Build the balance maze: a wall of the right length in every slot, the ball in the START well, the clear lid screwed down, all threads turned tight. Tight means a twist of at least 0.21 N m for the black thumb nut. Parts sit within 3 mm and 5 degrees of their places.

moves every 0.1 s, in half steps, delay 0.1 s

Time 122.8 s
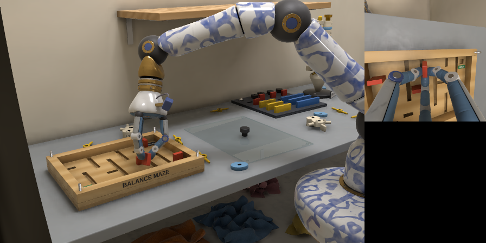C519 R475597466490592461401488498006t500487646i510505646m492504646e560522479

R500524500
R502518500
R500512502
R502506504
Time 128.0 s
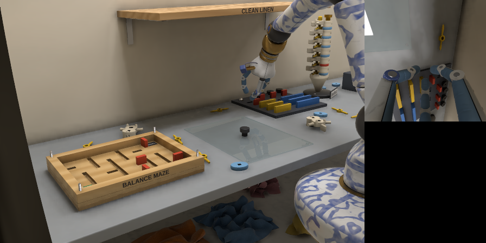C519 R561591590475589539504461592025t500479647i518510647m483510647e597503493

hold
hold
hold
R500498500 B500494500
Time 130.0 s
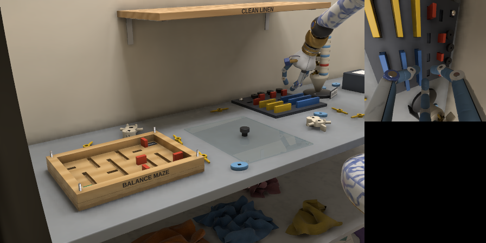C519 R603591617475588540504460592025t500479647i518510647m483510647e639503520

hold
R489502505498488504500
R475506509495474509500
R463510514493464513500
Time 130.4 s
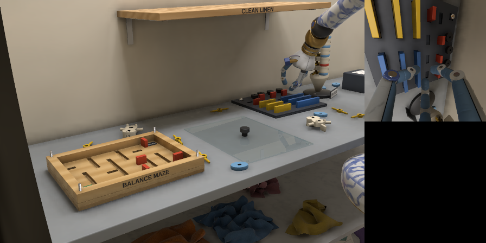C519 R601592618469588535497462592025t500479647i518510647m482510647e638504523

R456510519494456519500
R450510524492450521500
R447510528490446521500
R446508534486448520500
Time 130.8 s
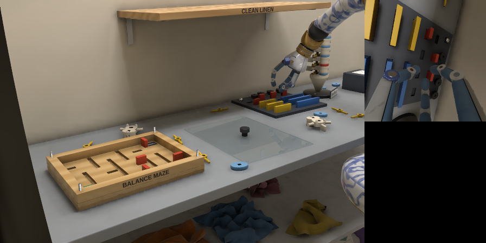C519 R588594623446584511465466587025t500479647i518510647m482510647e635511539

R452506538481456514500
R468502540476470499500
R484500538470486485500
R504500532468510469500
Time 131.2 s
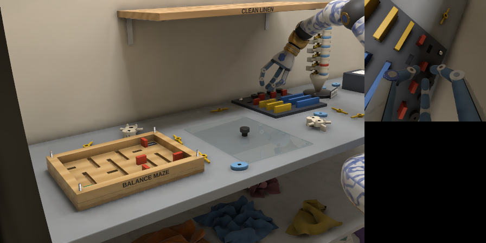C519 R582594630448585487449482584025t500479647i518510647m482510647e631529559

R519500528473530459500
R527502521481540458500
R528506517488544461500
R526506513494542468500
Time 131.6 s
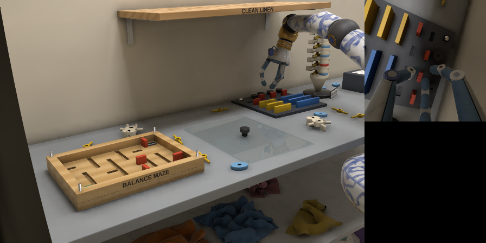C519 R589595635473595484477510597025t500479647i518510647m482510647e627541566

R521506510497536474500
R517506506500528478500
R513504505500522484500
R508502501501512492500
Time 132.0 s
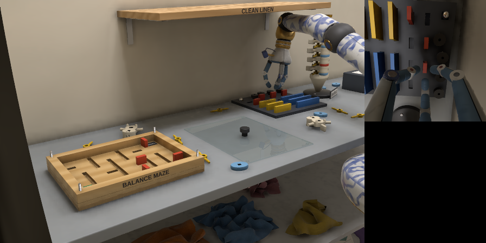C519 R592597637484598488498512599025t500479647i518510647m482510647e624543566

hold
hold
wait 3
R502498502
hold
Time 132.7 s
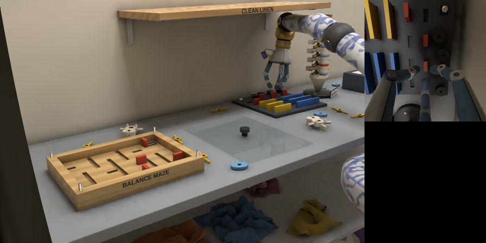C519 R593597637485598488499511599025t500479647i518510647m482510647e624543566

hold
hold
R494514497507500491500
R489528495514500480500t500504500i497499500m502499500
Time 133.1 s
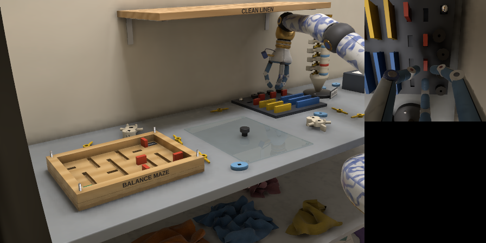C519 R593597637485598489499511599025t500479647i518510647m482510647e623542565

R489530493516500478500t500506500i495497500m504497500
R496526496514502482500
R500516498509502489500t500506500i495497500m504497500e473496477
Rt500506500i495497500m505498500
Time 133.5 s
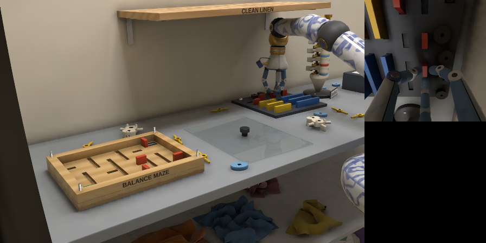C519 R592603636499600499500501600016t500485647i514508647m486508647e615540558

Rt500506500i495497500m505498500
Rt500500499i499500499m505498500
Rm505497500
Rt500506497i494496496m504497497
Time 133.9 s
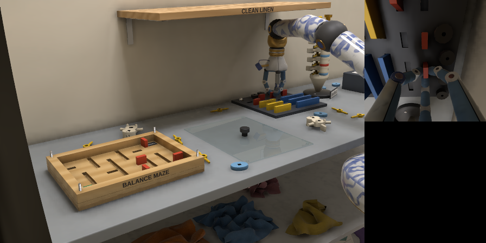C519 R592603636500600500500500600010t500487647i512508647m490506647e615540558

Rt500511496i488492494m508495495
Rt500513495i485491493m509495493
R500496500t500510496i489492494m508496495
R500484500i489491494
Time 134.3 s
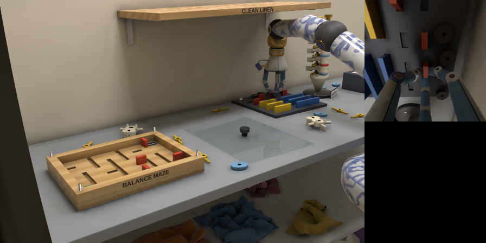C519 R592603636500600500500500600006t500489647i510508647m492505646e615540558

R500470502496500504500
R504472504491500513500i489490493
R507482505486500520500t500510495m508495495
R509484505480500522500t500511495i487488492m510494494
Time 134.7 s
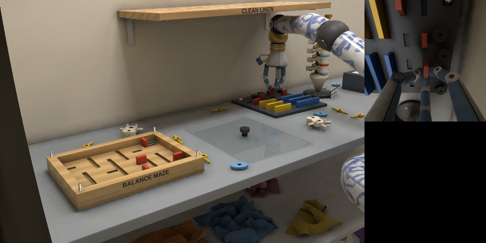C519 R592598637494600496500504600006t500489647i510508647m492505646e620541562

R509486507479498525500t500512494i486488491m511493493
R508486503483498526500
R499486494485498524500i486487491
R479490472485494524500m511494493
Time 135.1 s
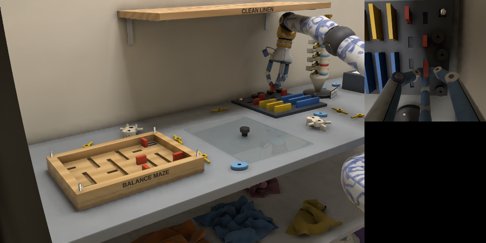C519 R593595637476596482497517598005t500490647i510507647m492505646e629546570

R460496452487488528500
R454498435494486535500
R457502424501488540500
R462502416514492537500
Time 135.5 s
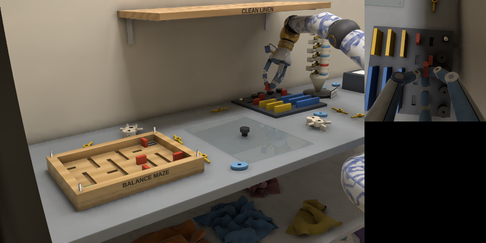C519 R584594625457586473484522596005t500489647i510507647m492505646e628532561

R470500409527498529500e512394390
R472496398538504514500i487486490
R472490390542510497500
R461486384539512486500
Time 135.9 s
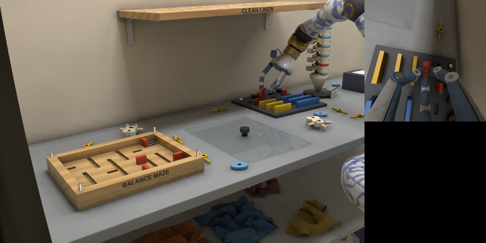C519 R576594605442581493482496598005t500489647i511507647m492505646e633509533

R449486383528512481500
R437488386516510478500
R429490389507510477500m510495494
R421492392500508480500
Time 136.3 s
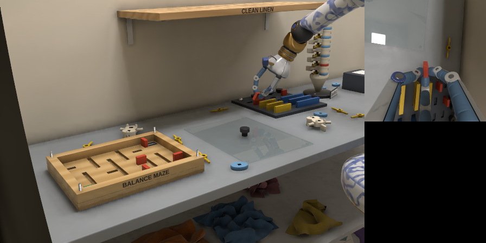C519 R564591580454588513488480597005t500489647i511507647m492505646e638502513

R420494394494508483500
R420498398492508487500
R420498400493508493500
R425498408494506499500
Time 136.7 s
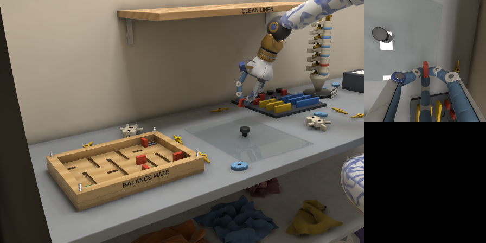C519 R546590557466593513492484598005t500489647i511507647m492505646e631504507

R434498419494504505500t501513493i487486490m509495495
R446498432497504506500
R455500443497504506500e483506476
R472500463499502506500
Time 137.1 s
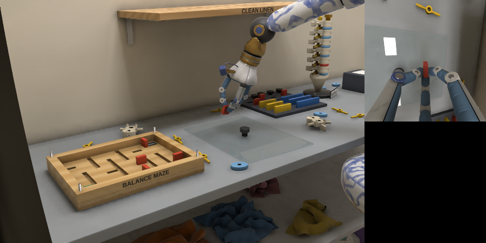C519 R533590540464593511496486599005t500489647i511507647m492505646e625506502

hold
hold
R500500502
hold
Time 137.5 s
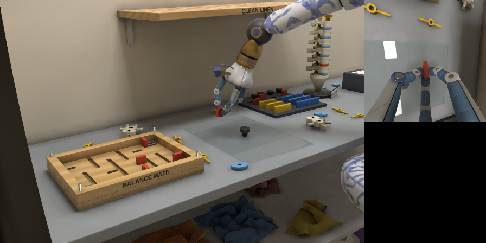C519 R530590537462592511496486599005t500490647i511507647m492505646e625506501

R500500500 B500501500
Rt501513493i487485490m508495495 B500505500
B500510500
B500515500
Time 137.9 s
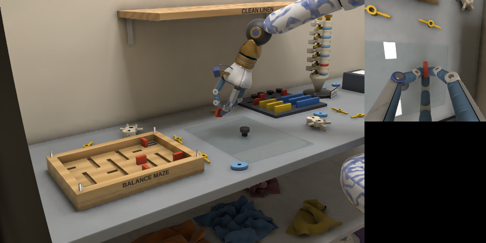C519 R528590536462592511496486599005t500489647i511507647m492505646e623506500

B500519500
B500524500
B500529499
B500532499
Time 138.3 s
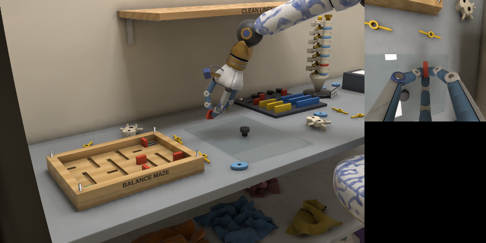C519 R519590531462592511497486599005t500489647i511507647m492505646e614506494

Rt501513494m507495496 B500536500
B500539500
B500542500
Rt501513493m507496496 B500545500
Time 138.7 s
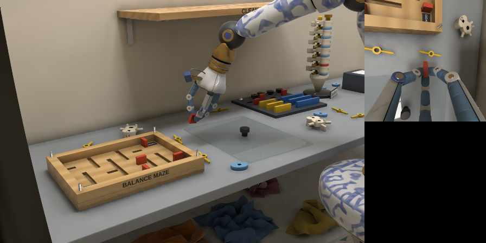C519 R505590522462592511497486599006t500489647i511506647m492505646e600506485

B500547499
B500549499
B500550500
B500551500
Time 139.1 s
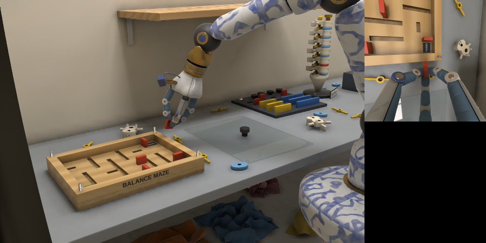C519 R487590510462592511497486599006t500489647i511507647m492505646e582506474

B500551499
B500551499
B500550500
B500549500
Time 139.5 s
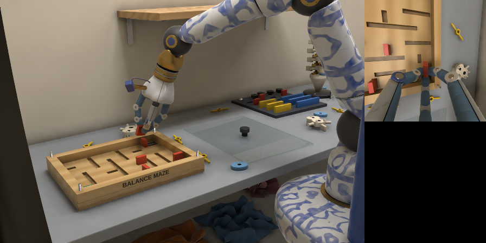C519 R466590497462592511497486599006t500489647i511507647m492505646e563506462

B500548500
B500546500
Rt501513493m506496497 B500543499
B500540499
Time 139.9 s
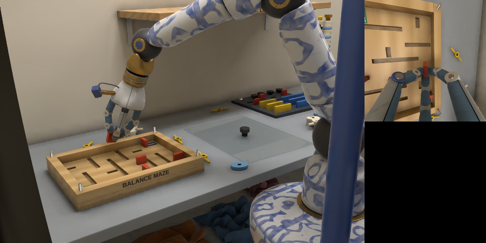C519 R451590488462592511497486599006t500489647i511507647m492505646e546506451

Rt501513493 B500537500
Rt501513493m506496496 B500534500
Rt501513493 B500530500
Rt501513493 B500525500
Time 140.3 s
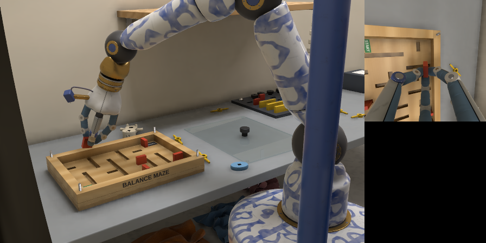C519 R438590480462592511497486599006t500489647i511507647m492505646e533506443

Rt501513493 B500521500
Rt501513493 B500517500
Rt501513493 B500512499
Rt501513493 B500507499
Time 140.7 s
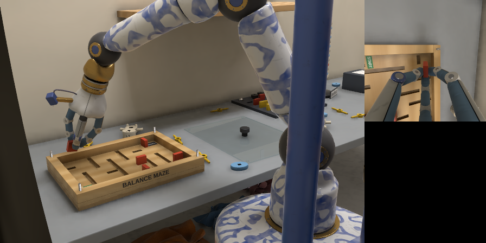C519 R432590476462592512497486599006t500489647i511507647m492505646e527506439

Rt501513493
Rt501513493
Rt501513493
Rt501513493
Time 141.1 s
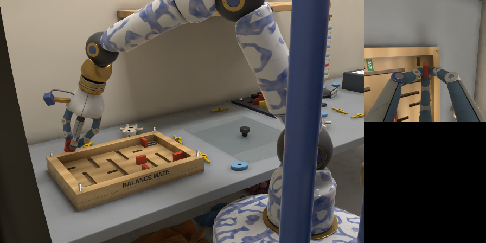C519 R432590476462592512497486599006t500489647i511507647m492505646e526506439

Rt501513493
Rt501513493
Rt501513493
Rt501513493
Rt501513493
Rt501513493
R500504498t501513493
R497516490t501513493
R494526485t501513493
R497530488t501513493m505496497
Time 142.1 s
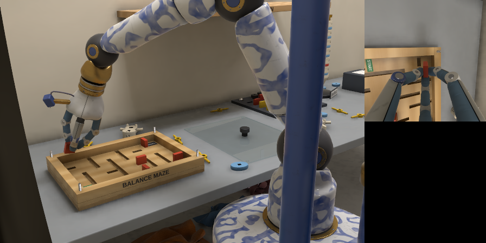C519 R431593474462592512497486599006t500489647i511507647m492505646e525506438

R500528496t501513493
R500526502t501513493
R500524502t501513493
R500516500t501513493
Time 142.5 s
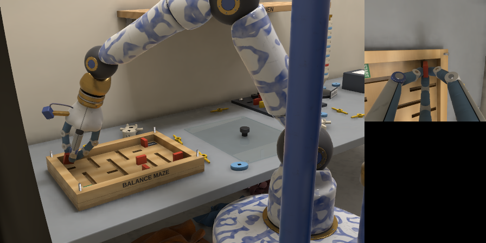C519 R431599474462592512497486599006t500489647i511507647m492505646e523508438

R502510498t501513493
R504506496t501513493
R506502495t501513493
R508502499t501513493
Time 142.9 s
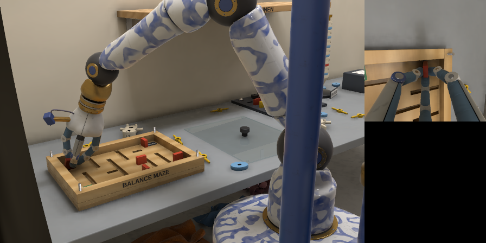C519 R431601473462592512497486599006t500489647i511507647m492505646e523507438

R504502504498500496500t501513493i486485489
R496502504490500481500t501513493
R489504505484500468500t501513493
R485506506482500462500t501513493
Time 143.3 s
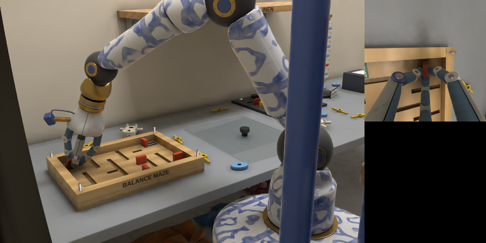C519 R431601473471595507496491600006t500489647i511506647m492505646e517511440

R487506506482500464500t501513493
R492504505490500479500t501513493
Rt501513493
R500502500t501513493m505497497
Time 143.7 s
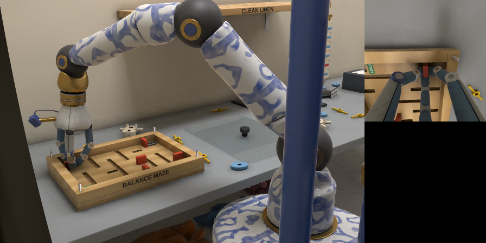C519 R430602474491600498496502600006t500489647i511506647m492505646e507518443

Rt501513493
Rt501509496i491491494m503498498
R500500500t500502499i498498499m501499500
Rt500499500i501500500m499500500
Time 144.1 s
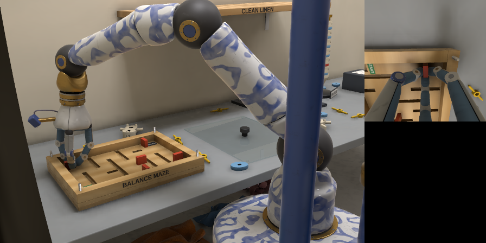C519 R430602474491600498496502600006t500489647i511507647m492505646e507518443

Rt500498500i501500500m499501500
Rt500498500i502500500m498501500
R500500500t500498500i502501500m497501500
Rt500493499i506503499m494504500
R500496500i505502499
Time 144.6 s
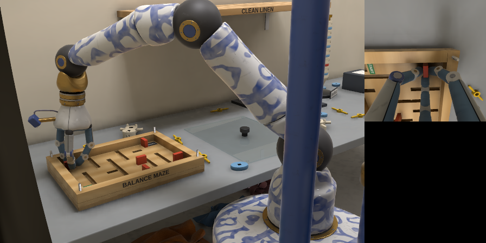C519 R430602474491600498496502600012t500486647i513508648m489506646e507518443

R500490500t500496499i503501499m495503500
R502472500t500499500
R505454506t500499500i501500500m497501501
R518442518502500500500
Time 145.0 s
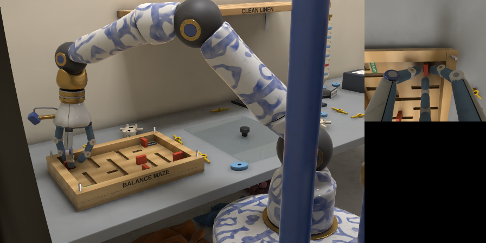C519 R430598474490600498496502600022t500481646i517510647m484509646e509517443

R536442534506500499500
R561454556510500501500
R581474575514500500500
R590488584516502502500
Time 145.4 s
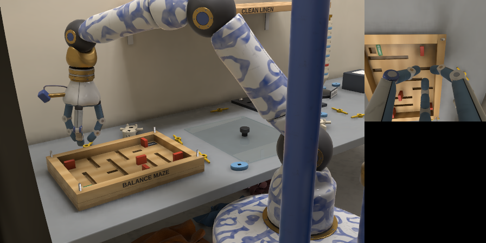C519 R440587484490599503496496600024t500480646i518510647m482510647e519510444

R592496586517502504500
R594500586519500506500
R594502588521500506500
R592502588523502507500
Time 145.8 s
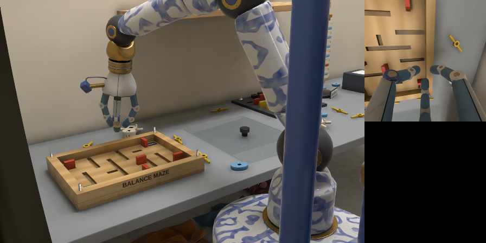C519 R463586506485597518497481598024t500480646i518510647m482510647e534503446

R591506590523502509500
R587508593519500510500
R583510595517502508500
R577514598515504506500
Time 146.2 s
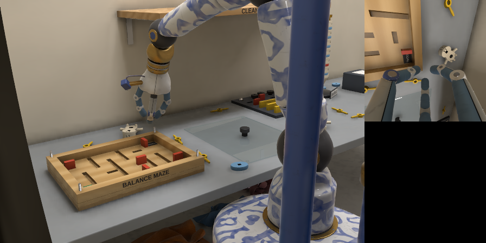C519 R480588524479593530499469595024t500480646i518510647m482510647e544501448

R571516595511504507500
R562514590509504505500
R555512578507504505500
R544510566e481510528
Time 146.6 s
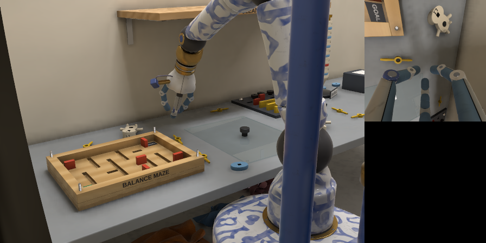C519 R495591544475589538504462592024t500480646i518510647m482510647e543502454

R532506551504502502500
R515504526
R505500508
hold
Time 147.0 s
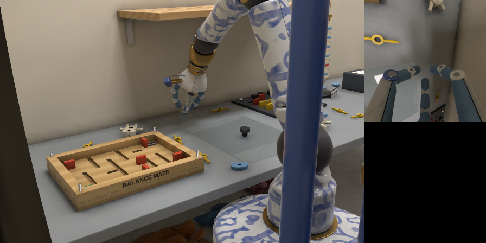C519 R500592552475588539505461592024t500480646i518510647m482510647e541503458

hold
hold
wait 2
R498500498
hold
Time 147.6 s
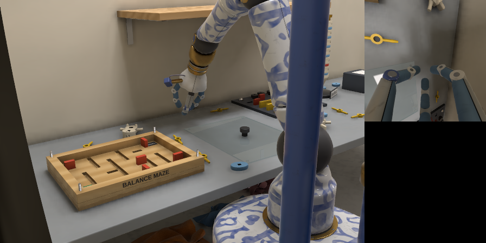C519 R500592552475588540505460592024t500480646i518510647m482510647e541503457

hold
hold
B500498500
B500492500
B500484500
